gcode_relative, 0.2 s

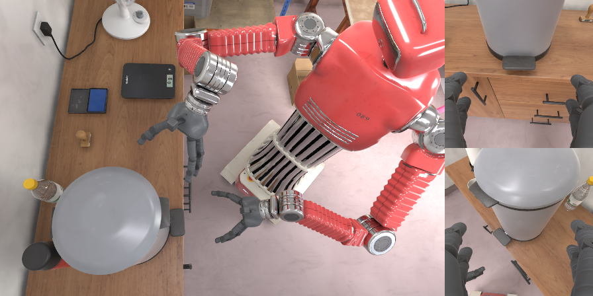R 615 -250 396, 67 6 -74, 9 -100 0, 126, tips 19 -74 147, 18 74 147, -18 74 147, -18 -74 147. L 599 -60 135, 61 -56 -56, -67 -74 0, 126, tips 18 74 147, 18 -74 147, -18 -74 147, -18 74 147. Camera 731 -63 1065, -31 -15 -94, -67 73 11

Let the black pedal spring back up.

M2
